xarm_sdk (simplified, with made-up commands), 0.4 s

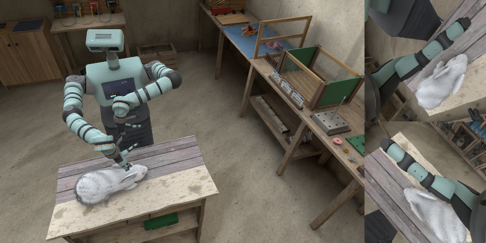R 552 -50 333, -68 19 -71, 73 18 -66, 73, tips 103 3 28, 18 88 105, 3 89 105. L 444 -50 332, 68 -18 -71, 73 18 66, 74, tips 103 -3 28, 18 -89 104, 3 -89 105. Base. Camera 1270 -1 1241, -67 22 -71, 32 95 0
right.set_servo_cartesian([552.2, -50.2, 332.7, -137.0, -15.1, 90.3])
right.set_gripper_position(766)
right.move_thumb(102.8, 3.4, 27.8)
right.move_index(17.8, 88.1, 104.6)
right.move_middle(3.0, 89.3, 105.4)
left.set_servo_cartesian([444.1, -50.1, 332.4, 137.2, 14.8, 90.3])
left.set_gripper_position(776)
left.move_thumb(102.9, -3.1, 28.0)
left.move_index(17.8, -89.0, 104.3)
left.move_middle(3.4, -89.5, 105.3)
base.move(0.0, 0.0, 0.0)

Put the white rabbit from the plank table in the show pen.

right.set_servo_cartesian([550.9, -48.8, 333.3, -137.1, -14.9, 90.3])
right.set_gripper_position(774)
right.move_thumb(102.8, 2.9, 28.5)
right.move_index(17.8, 89.5, 104.0)
right.move_middle(3.0, 89.5, 105.3)
left.set_servo_cartesian([443.2, -48.8, 332.8, 137.1, 15.0, 90.3])
left.set_gripper_position(782)
left.move_thumb(102.9, -3.1, 27.8)
base.move(9.1, -47.0, -3.6)
